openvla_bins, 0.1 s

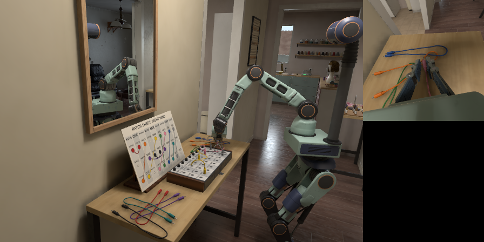R 254 129 1781, 8 41 91, 99 7 -12, 18. Base. Camera 1450, 3 -96 -28

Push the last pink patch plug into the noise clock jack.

127 129 128 128 130 129 33 128 128 128
